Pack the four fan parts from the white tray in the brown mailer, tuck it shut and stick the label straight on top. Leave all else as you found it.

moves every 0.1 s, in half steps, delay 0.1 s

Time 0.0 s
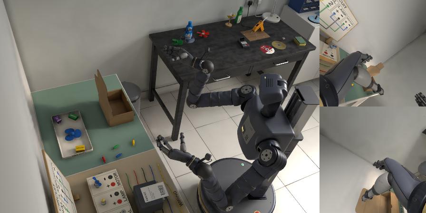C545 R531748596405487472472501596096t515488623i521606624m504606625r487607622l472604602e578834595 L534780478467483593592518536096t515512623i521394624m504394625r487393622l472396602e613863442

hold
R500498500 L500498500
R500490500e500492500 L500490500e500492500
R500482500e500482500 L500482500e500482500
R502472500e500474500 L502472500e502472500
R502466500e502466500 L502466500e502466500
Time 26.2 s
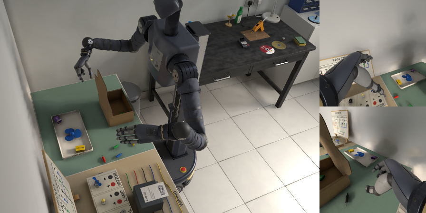C545 R408811604535581452434484426032t515514624i515579626m507544574r490540566l479539560e470799679 L488750456441572536580547537096t515512623i521394624m504394625r487393622l472396602e568790482

R432520415501500504500
R444524408
R456526401500502502500
R464528396498504501500
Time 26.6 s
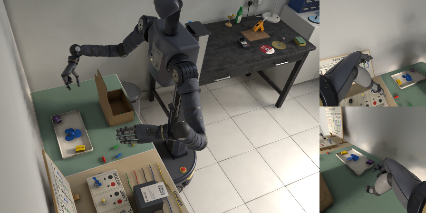C545 R394815586534581452435484426032t515514624i515579626m507544574r490540566l479539560e458799663 L488750456441572536580547537096t515512623i521394624m504394625r487393622l472396602e568790482

R468530395
R468530395500504502500
R467528397497506503500
R469528400
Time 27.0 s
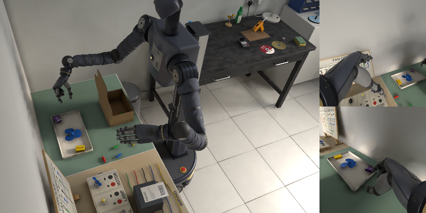C545 R386821564532581451433482428032t515514624i515579626m507544574r490540566l479539560e451798645 L488750456441572536580547537096t515512623i521394624m504394625r487393622l472396602e568790482

R474524413
R482516438500504502500
R491512463
R497506485
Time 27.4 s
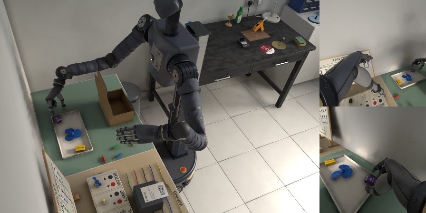C545 R380825548531580449432481429032t515514624i515579626m507544574r490540566l479539560e447795633 L488750456441572536580547537096t515512623i521394624m504394625r487393622l472396602e568790482

hold
R500500500
hold
hold
R500506500t500501500i500499500
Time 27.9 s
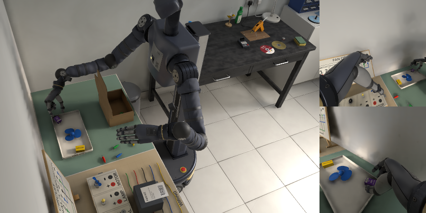C545 R380826547530580449432481430032t515514624i515579626m507544574r490540566l479539560e447795632 L488750456441572536580547537096t515512623i521394624m504394625r487393622l472396602e568790482

R500514500500498500500
R500524500
R500528500498498500500
R500530498498498500500
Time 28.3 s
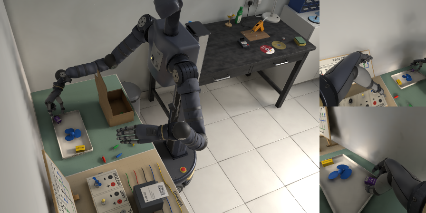C545 R380829547531580449432481429031t515515624i515578626m507544574r490540566l479539560e447795631 L488750456441572536580547537096t515512623i521394624m504394625r487393622l472396602e568790482

R500530498
R500524498500498502500
R500518500i500499500
R501510502t499505499i500495499l500501499
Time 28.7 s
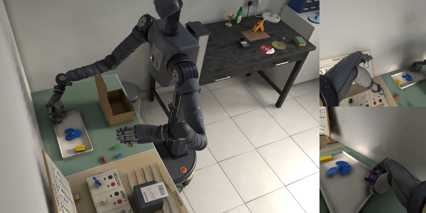C545 R380834547531580449434480428031t516515624i515578626m507544574r490540566l479539560e447794629 L489750456441572536580547537096t515512623i521394624m504394625r487393622l472396602e568790482

R505508505498500501500t499510499i501490499m500500497r500500497l500500498
R505508505497500503500t499514498i501487498l501500497
R505506505497500505500t499509499i501491499m500500497r500500497l501501497
R505504505495500505500t499510498i501491498m500500497r500500497l501501497
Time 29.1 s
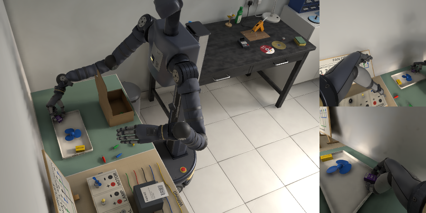C545 R381835547530580448434478428014t517526623i516567624m507544571r490540563l479539557e449796630 L489750456441572536580547537096t515512623i521394624m504394625r487393622l472396602e568791482

R504502507495500503500t499506499m500500497r500500497
R503502505498500501500m500500497r500500497l500500498
R501502502500500500500t498502500i500495499m500500497r500501497l500500498
R500502500510500492500t498500500i499497500m500500497l500501498
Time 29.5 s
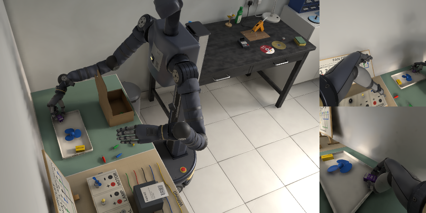C545 R381835548528579446435474429012t517528623i516566624m507544567r490540560l479540554e450797631 L489750456441572536580547537096t515512623i521394624m504394625r487393622l472396602e568790482

R498500500518500484500t498499500i499499500r500501499
R498500500514500487500t498497501i500499500m500500501r500501501l500500501
Rt499499501m500500503r500501502l500500502
Rm500500504r500500503l500499503
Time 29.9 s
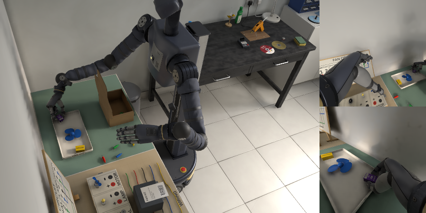C545 R381835548535581452433486427014t516526624i515567625m507544566r490541559l479540553e447794630 L488750456441572536580547537096t515512623i521394624m504394625r487393622l472396602e568791482

Rt500502500i500498500
Rt500504499i500496499m500500501
Ri501495499m500500499r500500499l500501499
Rt501505499i501494499m500500497r500501498l501501498
Rt500504499r500501498
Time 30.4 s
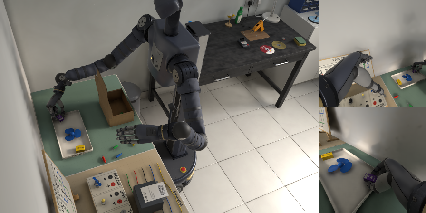C545 R381836548535581453433486427012t516527624i516566625m507544568r490541561l478540555e447794630 L488750456441572536580547537096t515512623i521394624m504394625r487393622l472396602e568790482

Ri500495499m500501498r499501498l500500498
Rt500505499
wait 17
R500488500
R501476502
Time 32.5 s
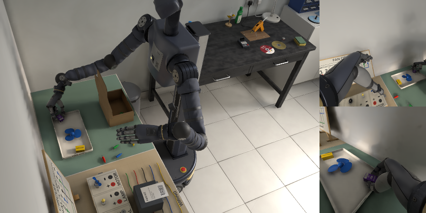C545 R381835548535581453433486427013t516527624i515565625m507545565r490542558l478540553e447794630 L488750456441572536580547537096t515512623i521394624m504394625r487393622l472396602e568790482

R505462512502498500500
R512452528501496502500
R522450553501494504500
R533460576501494504500t501507499i501494499m500500499r500500499l501501500
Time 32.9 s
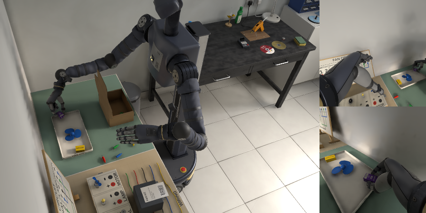C545 R383827552534582454434486426013t516527624i515565625m507545565r490542558l478540553e448796638 L488750456441572536580547537096t515512623i521394624m504394625r487393622l472396602e568790482

R540466590503492505500t501508498i501492498l500501499
R543468595503490505500t501509498i501491498m500500498r500501498
R544470597503488505500t502511497i502490497
R544470597503488505500t502512497i502488497l500500499
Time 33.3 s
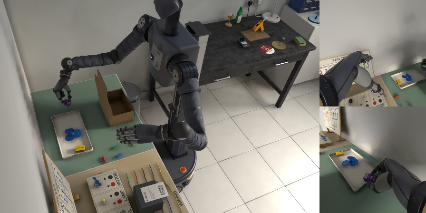C545 R392820571533584458439485422012t516528624i515565625m507545564r490543557l478541552e455799656 L488750456441572536580547537096t515512623i521394624m504394625r487393622l472396602e568790482

R545470595503488505500t501513497
R549470594501490504500i502487497r500500499
R556472592501490504500e547494575
R561474589501488506500e552492572
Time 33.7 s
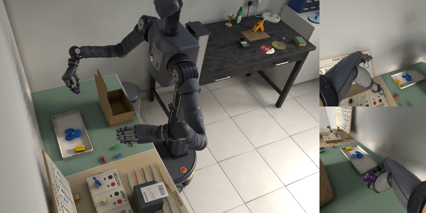C545 R402814592532587462446484417011t517528624i516565625m507545563r490543556l478541551e463798674 L488750456441572536580547537096t515512623i521394624m504394625r487393622l472396602e568790482

R566476584501488506500
R572480577499488506500
R580488559497488505500
R588496538495488505500
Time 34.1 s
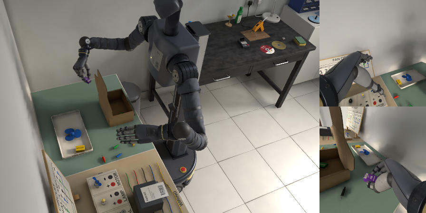C545 R416809609530588464454481413012t517528624i516565625m507545563r490543556l478541551e477795688 L488750456441572536580547537096t515512623i521394624m504394625r487393622l472396602e568790482

R597504515493488504500
R602510496490488506500e592514510
R597510472492490506500t501511497i501490497m500501499
R588508453499490506500t501513496i501488496
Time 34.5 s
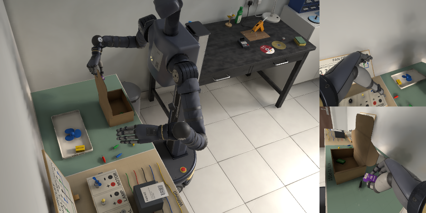C545 R437810610529588462462474411012t517528624i516565625m507545563r490543556l478541551e495797691 L488750456441572536580547537096t515512623i521394624m504394625r487393622l472396602e568791482

R574504432507490506500
R562502414511490507500t501512497i501489497e485522468
R558500405513490507500t501510497i501491497e469532449
R557500403512490509500t502512497i502489497e464538436
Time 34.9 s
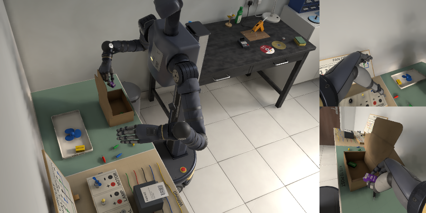C545 R452811595527591469470477407012t517528624i515565625m507546562r490543556l478541551e494802685 L488750456441572536580547537096t515512623i521394624m504394625r487393622l472396602e568790482

R556498407512492509500t501513496i502487496e465538425
R552498414513492507500e470536419
R538498435509494506500
R525500457505496503500t501513497
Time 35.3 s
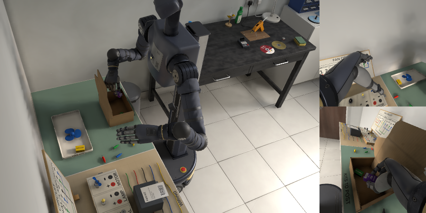C545 R464811576523595479477485404012t517528624i515565625m507546562r490543556l478541551e488809669 L489750456441572536580547537096t515512623i521394624m504394625r487393622l472396602e568790482

R513500481t501511497i502490497
Rt500506499i501494499
Rt500505499i501495499m500499501r500500501
Rm500499502l501500501
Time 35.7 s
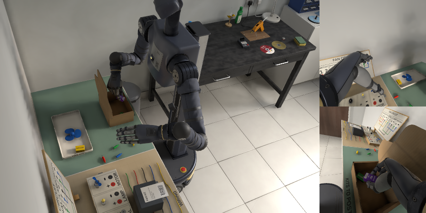C545 R466811572523596481478486403013t517528624i515565625m507546562r490543556l478541551e487810666 L488750456441572536580547537096t515512623i521394624m504394625r487393622l472396602e568790482

hold
Rl501500501
R500510500
R500528500
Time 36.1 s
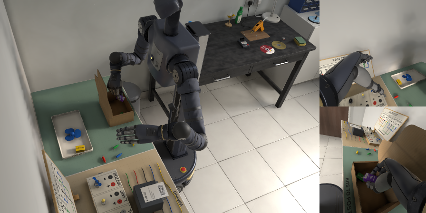C545 R466812572523595481478486403012t517528624i515565625m507545564r490543557l478541552e488810667 L488750456441572536580547537096t515512623i521394624m504394625r487393622l472396602e568790482

R498552500
R500574502
R500578502
R500566500t500506499m500500501r500499501
